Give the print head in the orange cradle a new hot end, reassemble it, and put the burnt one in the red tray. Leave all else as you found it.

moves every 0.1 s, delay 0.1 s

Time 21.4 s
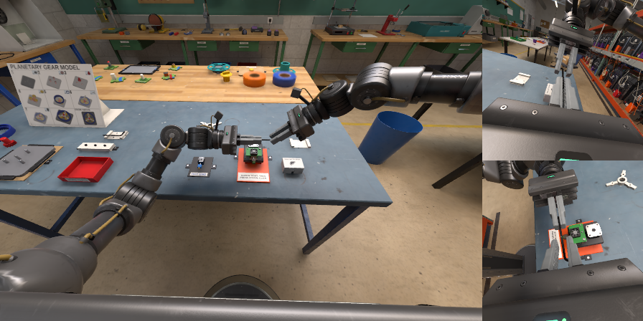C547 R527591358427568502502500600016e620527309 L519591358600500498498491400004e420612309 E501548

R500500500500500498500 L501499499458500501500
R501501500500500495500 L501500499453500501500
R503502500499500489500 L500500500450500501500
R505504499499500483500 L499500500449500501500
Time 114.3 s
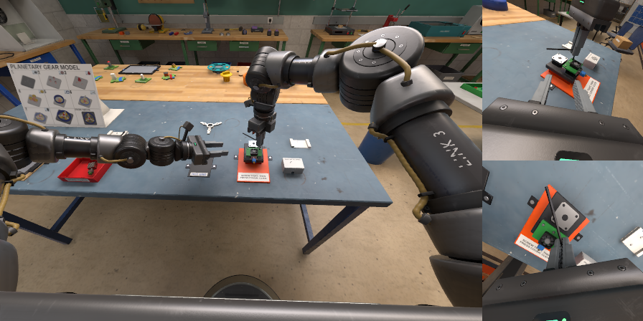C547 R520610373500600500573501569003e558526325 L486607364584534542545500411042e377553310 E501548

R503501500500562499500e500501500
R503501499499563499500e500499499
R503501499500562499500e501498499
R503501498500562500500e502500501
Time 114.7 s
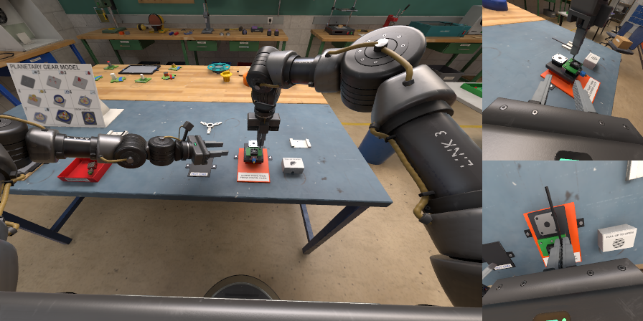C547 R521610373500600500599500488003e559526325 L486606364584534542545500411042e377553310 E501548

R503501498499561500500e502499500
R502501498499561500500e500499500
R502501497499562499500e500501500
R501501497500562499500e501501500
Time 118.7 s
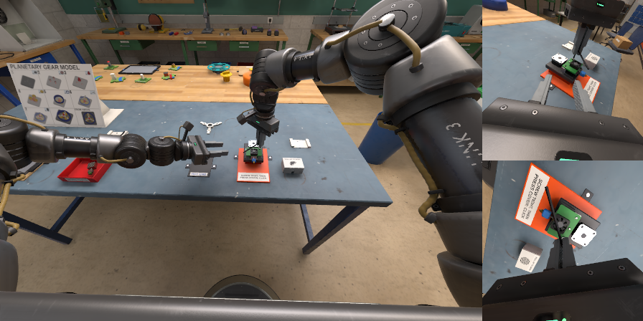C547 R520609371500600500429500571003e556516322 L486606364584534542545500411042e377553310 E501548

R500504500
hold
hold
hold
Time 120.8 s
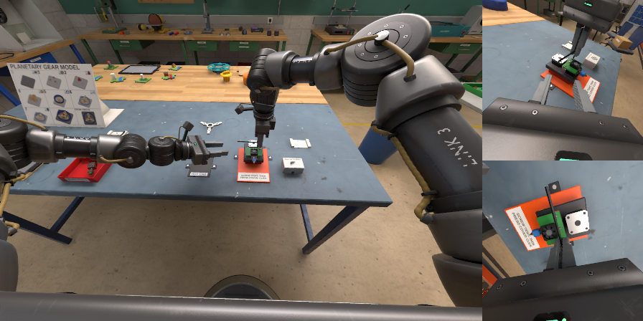C547 R520610372500600500517500598003e558523324 L486606364584534542545500411042e377553310 E501548

R502501501500558499500e501508502
R502501501500557500500e499502501
R503501501500557500500e500499500
R503501500500557500500e500501501
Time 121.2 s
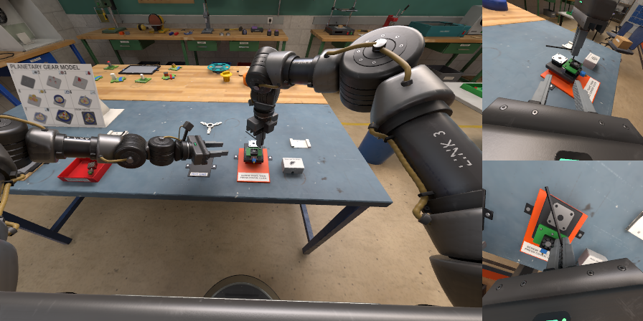C547 R520610373500600500584500554003e558526326 L486606364584534542545500411042e377553310 E501548

R503501500500557499500e500501500
R503501499499557499500e499500500
R503501499499557499500e501499499
R502501499500557500500e502499500
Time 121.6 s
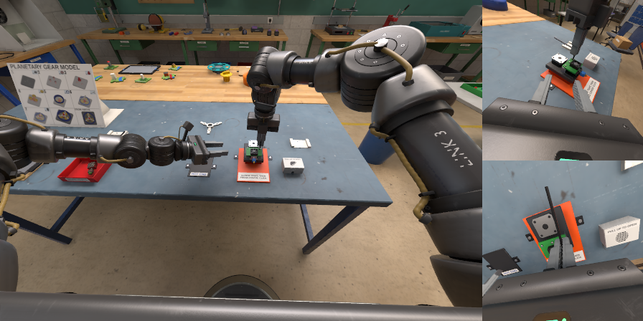C547 R521610373500600500597500477003e559526325 L486606364584534542545500411042e377553310 E501548

R502501498500558499500e502501500
R502501498500557499500e501500500
R502501498499557500500e501499500
R502501498499556500500e501500500
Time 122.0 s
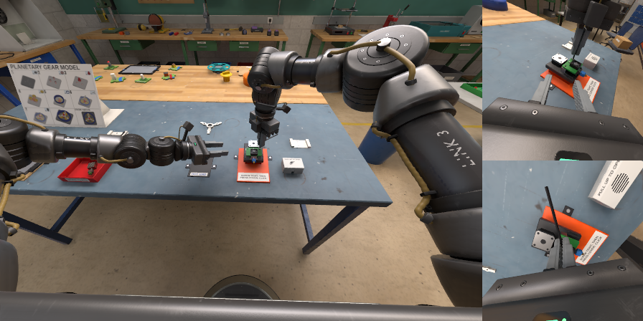C547 R521610372500600500550500413003e560526325 L486606364584534542545500411042e377553310 E501548

R501501498500557500500e502500500
R501501498500556499500e499500500
R501501498500548500500
R501501498499537500500e500500500
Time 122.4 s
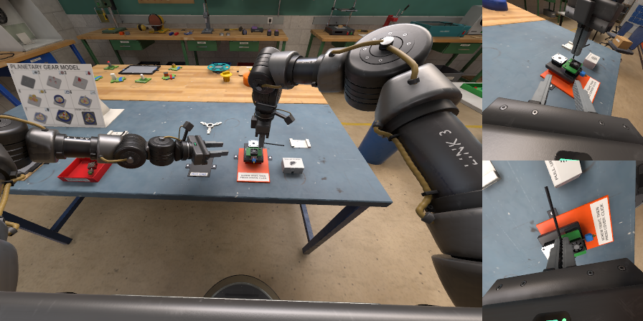C547 R521610372500600500473500404003e560526326 L486606364584534542545500411042e377553310 E501548

R501501499499529500500
R500501499500524499500
R500501499500523499500e499501500
R500501499500523500500e500496499
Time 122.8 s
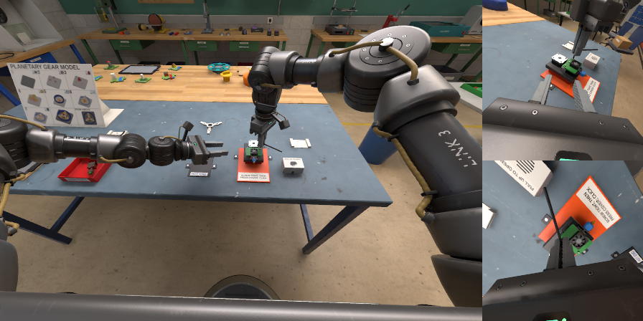C547 R521610372500600500438500422003e560526326 L486606364584534542545500411042e377553310 E501548

R500501499500523500500
R500501499500521500500
R501501499500517500500
R501501499500512500500
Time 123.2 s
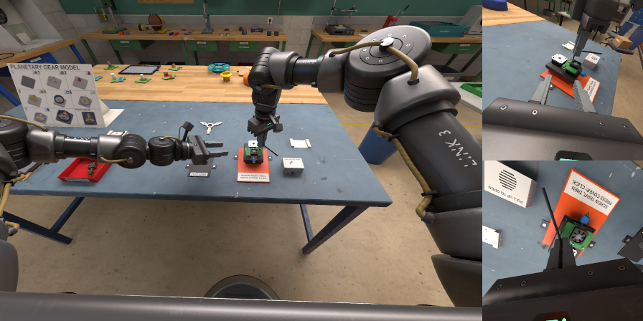C547 R521610371500600500418500443003e560526326 L486607364584534542545500411042e377553310 E501548

R501501499500509499500e499499499
R501501499500508499500
R501501499500508499500e498497499
R501501499500508500500
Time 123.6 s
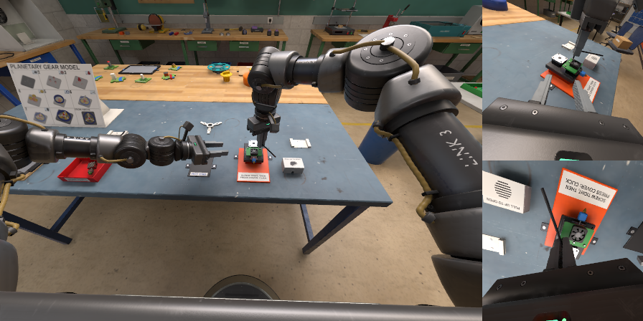C547 R521610371500600500411500453004e561526326 L486606364584534542545500411042e377553310 E501548

R501501500500508500500
R501501500500508499500
R500500500500499500500
hold
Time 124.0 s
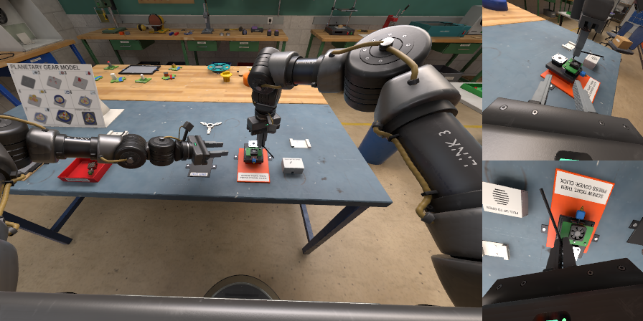C547 R521610371500600500408500462004e560526326 L486607364584534542545500411042e377553310 E501548

hold
hold
hold
R501500500501492499500
R501500500501485499500
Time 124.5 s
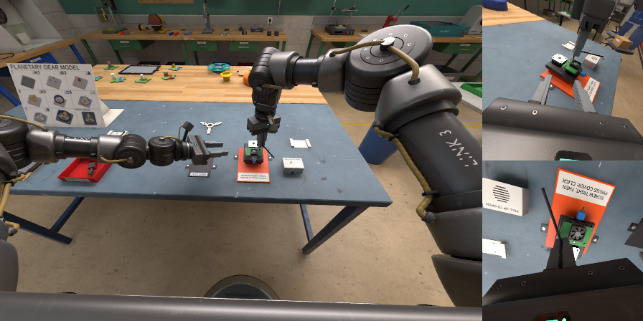C547 R521610371499600500409499458003e561526326 L486607364584534542545500411042e377553310 E501548

R501499500501488499500
R501497500
R501494500500499500500
R500491500500498500500
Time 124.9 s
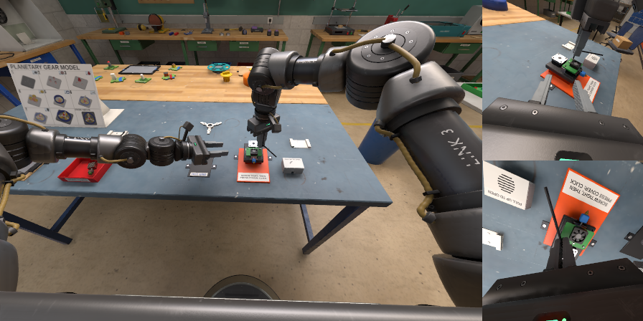C547 R521610371500600501417501445003e560525325 L486607364584534542545500411042e377553310 E501548

R500490500500487500500
R500492500500473500500
R500493500500458500500e496484494
R500493499500449499500
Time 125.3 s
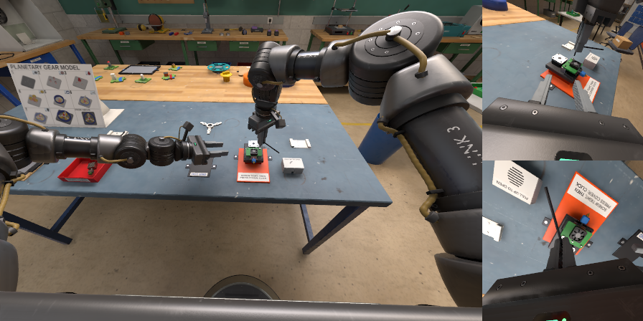C547 R521606371500600501428501430003e560522324 L486607364584534542545500411042e377553310 E501548

R501492498500445499500
R502492497500444500500
R504491496500444500500e505490496
R506489494500444500500e508489496 L501500500499500500500
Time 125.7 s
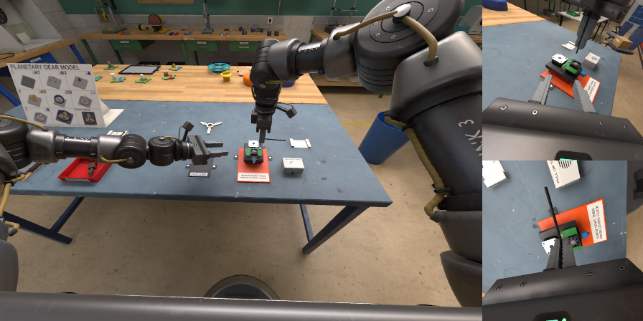C547 R521603371500600501496501400003e559514321 L486607364584534542545500411042e377553310 E501548

R508489493499444500500e510490496 L502498499495500498500
R508489492499444499500e508487494 L504496498489501495500
R509491491500444499500e511489495 L507493496480502491500
R509492491500444500500e514491496 L511490495471502488500
